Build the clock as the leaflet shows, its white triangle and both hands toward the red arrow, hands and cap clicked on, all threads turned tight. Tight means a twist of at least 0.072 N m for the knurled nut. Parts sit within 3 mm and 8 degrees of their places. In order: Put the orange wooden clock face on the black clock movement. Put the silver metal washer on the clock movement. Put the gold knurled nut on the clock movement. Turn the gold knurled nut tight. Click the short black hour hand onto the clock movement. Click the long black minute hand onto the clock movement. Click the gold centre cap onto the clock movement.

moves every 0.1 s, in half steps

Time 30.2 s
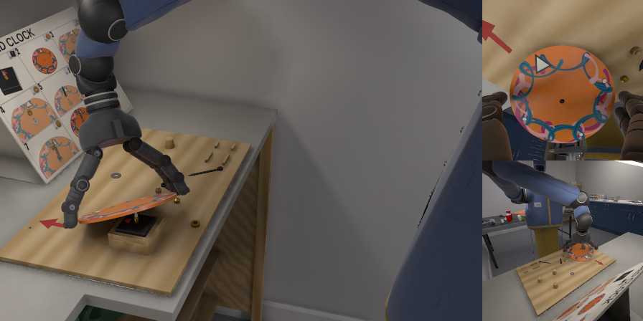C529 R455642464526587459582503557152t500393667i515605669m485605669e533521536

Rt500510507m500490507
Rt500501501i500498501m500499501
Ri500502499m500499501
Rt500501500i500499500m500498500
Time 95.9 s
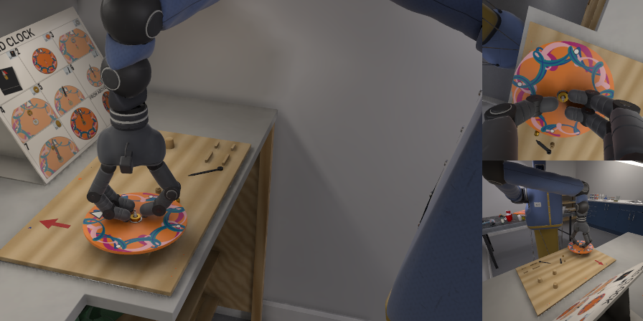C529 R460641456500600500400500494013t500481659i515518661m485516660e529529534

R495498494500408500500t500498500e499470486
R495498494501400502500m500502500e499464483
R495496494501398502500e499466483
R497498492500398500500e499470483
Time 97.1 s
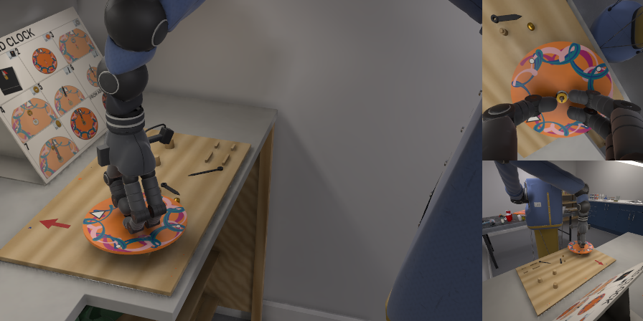C529 R459641453499600500566501425016t500480659i515518661m485518660e529507521

R505498494500394500500e504464476
R506498495500394500500e506462475
R508498497500392500500e508460474
R509496498500394500500e506462472
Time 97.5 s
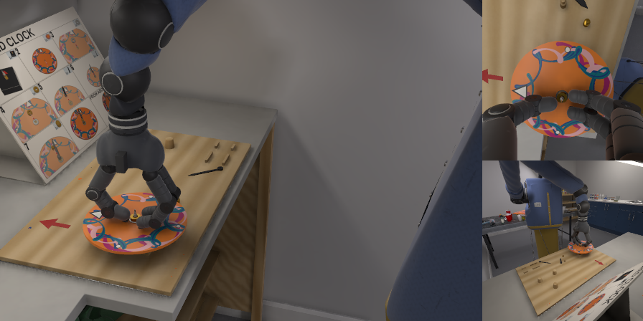C529 R460642452500600500600500493016t500480659i515518661m485518660e530498515

R507496499498394501500e506464472
R507498499498394501500
R507498502500392500500
R507498502500394500500e506464462
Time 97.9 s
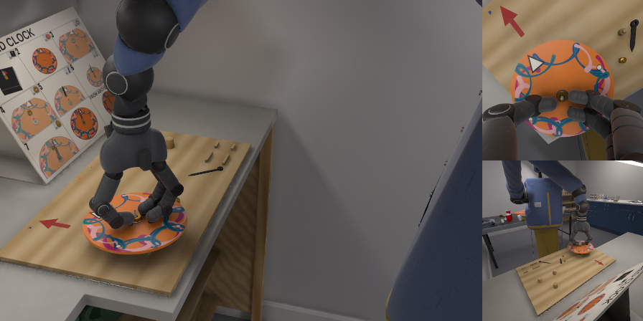C529 R462641453500600500576500565016t500480659i515518661m485518660e532490508

R505498504500394500500
R504498505500392500500
R502498506500392500500e505468458
R499498506498394501500
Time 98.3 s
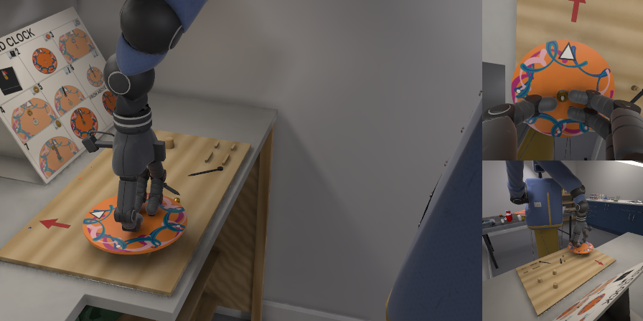C529 R462642454501600500508500600016t500480659i515518661m485518660e533482499

R499498506498396501500
R499498506500404500500e500490480
R500496503500420500500e496514518
R498498501500444500500e495526539
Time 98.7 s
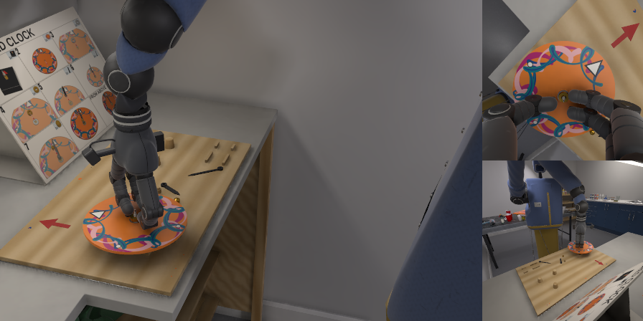C529 R462641455501600500447500585016t500480659i515518661m485518660e534479495

R500498503500466500500e495522532
R502498499500484500500e496518524
R500498497500494500500e496516521
R500498497e497514515
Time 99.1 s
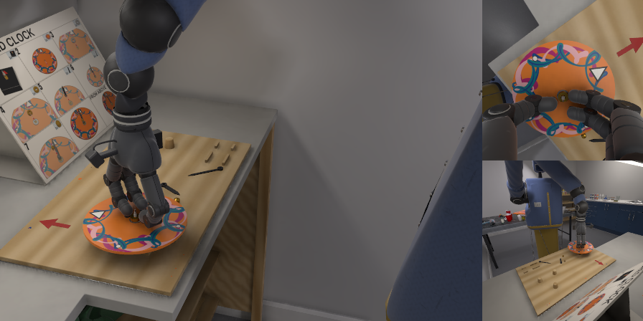C529 R462641456501600500438501578016t500480659i515518661m485518660e533483501

hold
hold
hold
R499496498
Rt500505500i500495499m500496500
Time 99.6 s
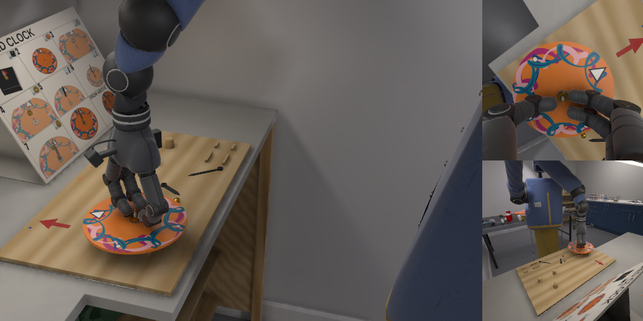C529 R461641456501600500438500578016t500480659i515518661m485518660e533483501

Rt500506500i500494499m500495500
R500498497500498500500m500495500
Rt500499500i500499500m500495500
Rm500495500
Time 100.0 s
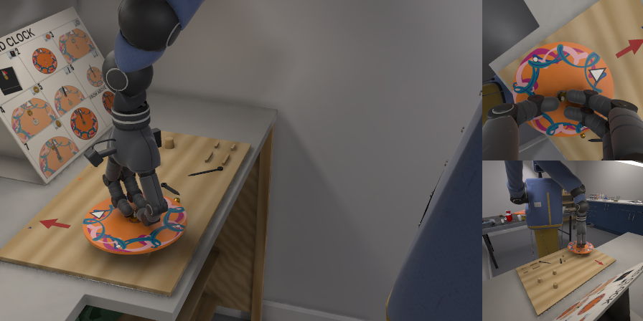C529 R461641456501600500437501578008t500483659i515515661m485512660e533483501

R502498499500498500500i500500499m500495500
R502498499t500501500i500499500m500498500
Rt500503499i500498499m500500499
Rt500505497i500496498m500499498
Rt500506497i500495498m500497498
hold
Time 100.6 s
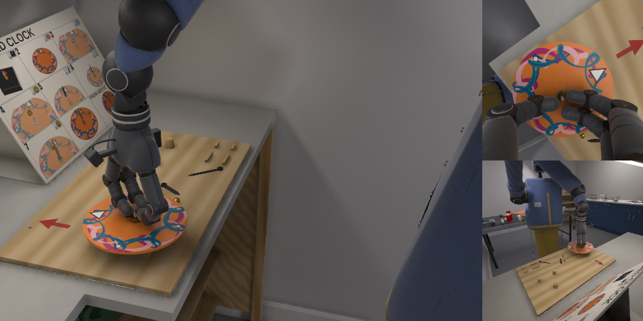C529 R461641456501600500436501577006t500483659i515515660m485508658e533483501

R500498497500504500500
R500498497500524500500
R502498496500548500500i500494497
R504498495500574500500
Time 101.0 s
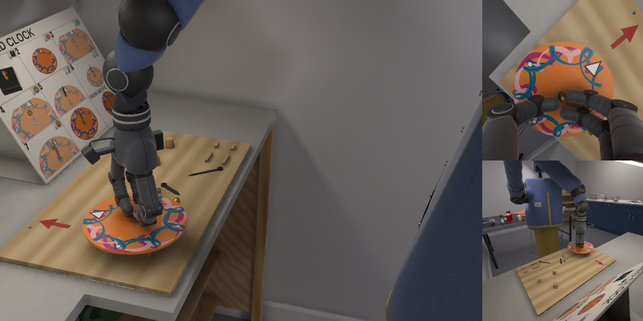C529 R462641455501600500456501590005t500484659i515515661m485507658e533485504

R502498493502592499500
R501500492502602499500
R500498490500604500500e493540536
R500498490500604500500
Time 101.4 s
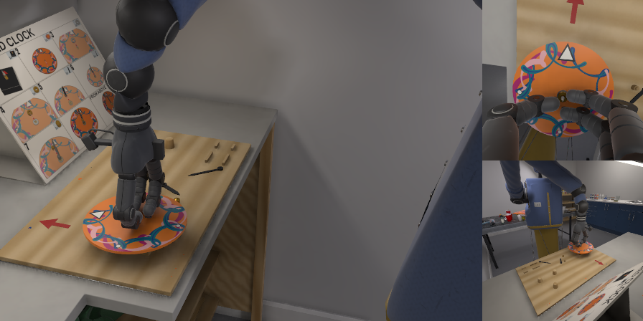C529 R462641454500600499528501596005t500484659i515515661m485506658e532492512

R498498491502602499500
R497500492502604499500
R495498494500604500500e492542529
R495498494500604500500
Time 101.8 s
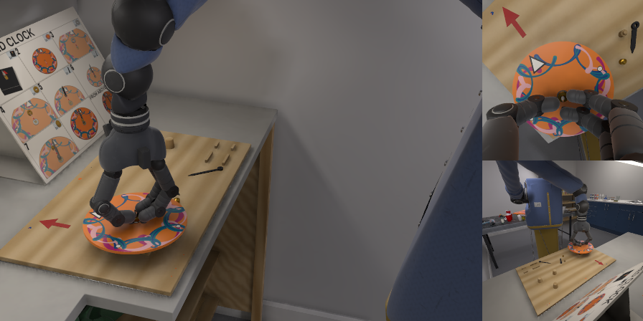C529 R461641453500600499586500551005t500484659i515515661m485506658e531501519

R496498495502604499500
R494498495502604499500
R495498496500588500500e494536518
R498500497500558500500
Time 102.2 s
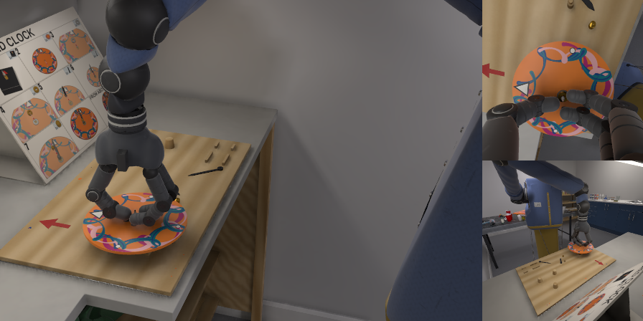C529 R460641452500600499599500486005t500484659i515515661m485506658e530509524

R499498498500530500500
R500498497500512500500
hold
hold
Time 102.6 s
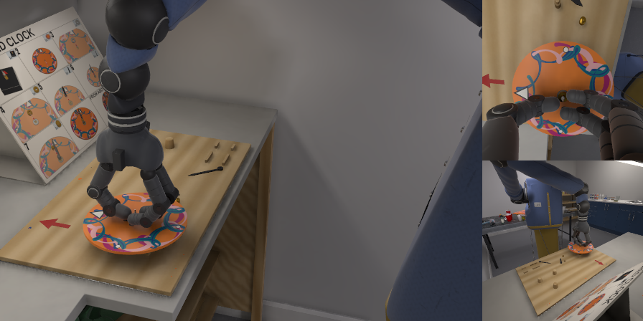C529 R460641452500600499597500477005t500484659i515515661m485506658e530511525

R500498497502516499500t500506497i500492497
R499498498502532499500t500509494i500490495m500497498
R497498500500540500500
R497498500500540500500t500510494i500488494m500496498
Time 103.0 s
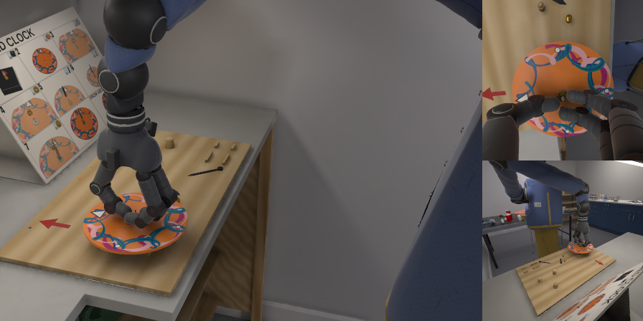C529 R459641453500600499590500456003t500484659i515515661m485504657e529513526

R499498498500540500500
R499498498501540502500m500498500
R499498498501540502500t500510494e497512502
R499498498500540500500
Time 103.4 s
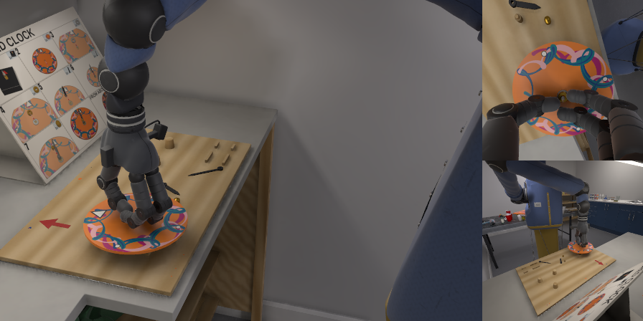C529 R459641453499600500573500432002t500484659i515515661m485502656e529516527

R499498498500542500500
R499498498502542499500
R500498500502540499500
R499498498500540500500
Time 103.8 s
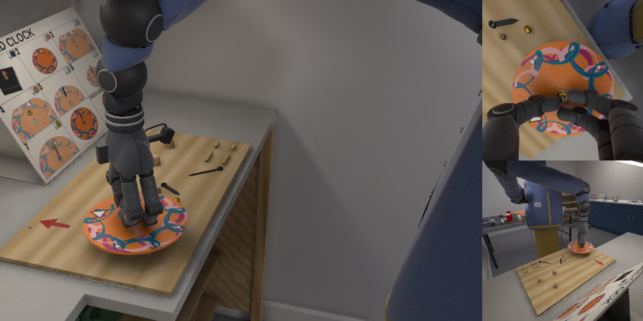C529 R459641453499600500550500413002t500484659i515515661m485502656e528519528

R500498500500540500500
R500498500500540500500e499510506
R500498500500540500500e501482492
R500498500500538500500e500476487
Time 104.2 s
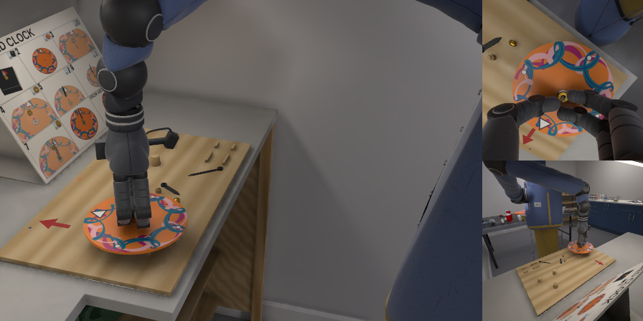C529 R459641454499600500523500403002t500485659i515516661m485502656e529519529

R499498498500524500500
hold
hold
hold
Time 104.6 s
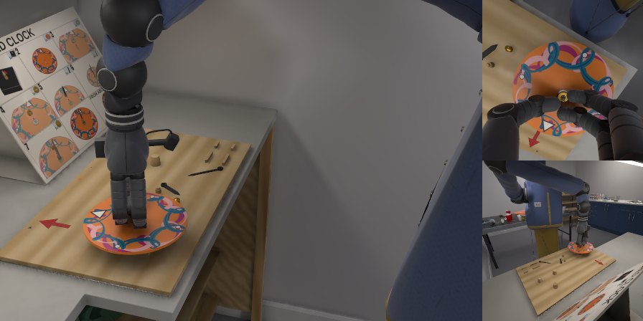C529 R458641454499600500516500401002t500485659i515516661m485502656e529518528

R500498497502516499500
R502498499502532499500
R500498500500538500500
R500498500500540500500
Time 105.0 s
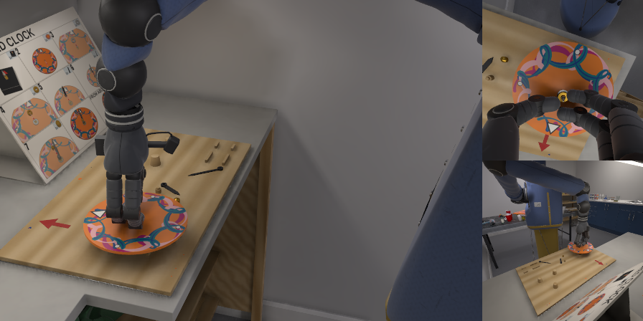C529 R459641455500600500495500400002t500485659i515516661m485502656e529520529

R500498500500540500500e499514506
R502498499501536502500e500496497
R500498497501524502500e499488493
hold
